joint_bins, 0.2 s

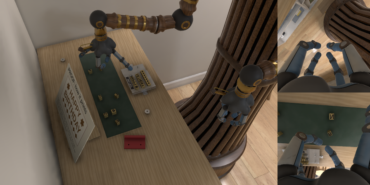R joints -12 7 23 98 -3 -106 124, 576 -314 882, -1 1 -100, -71 -70 0, 18, tips 0 -19 163, 146 0 157, 0 19 163, -146 0 158. L joints -5 -50 1 137 1 -87 94, 177 240 874, 0 0 -100, -1 -100 0, 34, tips 0 27 179, 27 0 179, 0 -27 178, -27 0 179. Torso joints 558. Base. Camera 826 638 1844, -27 -57 -78, -91 42 0

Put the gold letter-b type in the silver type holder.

129 134 133 118 125 134 168 22 128 128 128 128 128 128 128 128 128 128 128 128 128 128 128 128 128 128 128 45 128 128 128 128 128 128 128 128 128 128 128 128 128 128 128 128
